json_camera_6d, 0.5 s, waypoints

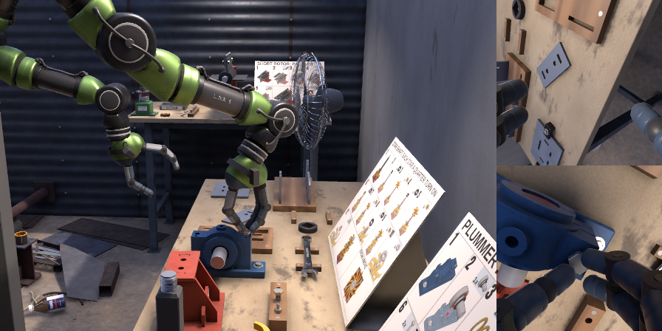R -3 126 1181, 1 96 27, 89 -13 44, 4, tips 0 -12 145, 12 10 147, -12 10 147. L -225 32 1435, 70 66 28, -69 72 5, 80, tips 0 50 145, 12 -48 146, -12 -48 146. Base. Camera 1350, 0 -96 -27
{"right": {"position": [-0.003, 0.126, 1.181], "rotation": [-0.455, -0.240, 0.858, 0.890, -0.131, 0.436], "gripper": 0.004, "thumb": [0.000, -0.012, 0.145], "index": [0.012, 0.010, 0.147], "middle": [-0.012, 0.010, 0.147]}, "left": {"position": [-0.225, 0.032, 1.435], "rotation": [0.169, 0.223, -0.960, -0.691, 0.722, 0.047], "gripper": 0.080, "thumb": [0.000, 0.050, 0.145], "index": [0.012, -0.048, 0.146], "middle": [-0.012, -0.048, 0.146]}, "base": [0.000, 0.000, 0.000]}

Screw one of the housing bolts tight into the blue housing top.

{"right": {"position": [-0.001, 0.126, 1.180], "rotation": [-0.952, 0.080, -0.295, -0.305, -0.253, 0.918], "gripper": 0.004, "thumb": [0.000, -0.012, 0.145], "index": [0.012, 0.010, 0.147], "middle": [-0.012, 0.010, 0.147]}, "left": {"position": [-0.225, 0.032, 1.436], "rotation": [0.168, 0.223, -0.960, -0.690, 0.722, 0.047], "gripper": 0.080, "thumb": [0.000, 0.049, 0.145], "index": [0.012, -0.048, 0.146], "middle": [-0.012, -0.048, 0.146]}, "base": [0.000, 0.000, 0.000]}
